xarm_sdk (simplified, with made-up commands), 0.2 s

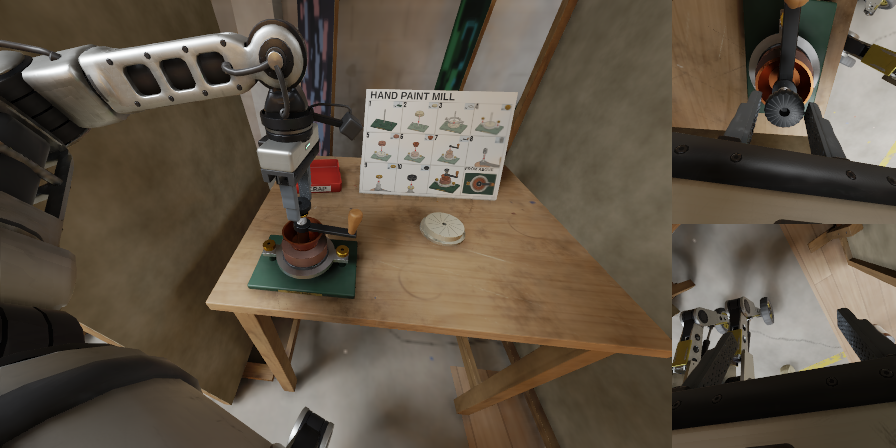R 269 -380 155, 0 0 -100, 0 -100 0, 110. L 375 226 175, 0 0 -100, -98 -19 0, 48. Base. Head 25 42. Camera 116 35 412, 67 31 -67, 42 -91 0
right.set_servo_cartesian([269.4, -379.8, 155.2, 180.0, 0.0, 0.0])
right.set_gripper_position(850)
left.set_servo_cartesian([374.6, 225.5, 175.0, -180.0, 0.0, -79.0])
left.set_gripper_position(372)
base.move(0.0, 0.0, 0.0)
head.move(24.9, 42.2)

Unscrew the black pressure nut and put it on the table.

right.set_servo_cartesian([269.3, -379.7, 155.2, 180.0, 0.0, 0.0])
left.set_servo_cartesian([374.6, 225.5, 175.0, -180.0, 0.0, -109.0])
